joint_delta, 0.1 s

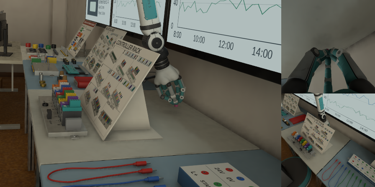R joints 2 87 77 -2 -12 2, 686 -15 832, 47 -1 -88, 88 -3 47, 11, tips 0 -12 146, 11 -4 147, 9 11 147, -9 12 147, -11 -4 146. Torso joints 983. Base. Camera 124 -1185 1160, 32 92 -24, 95 -31 9

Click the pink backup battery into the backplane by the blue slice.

R476463532512562497489t500507496i485505491m492490493r508490493l511504493 B500500500
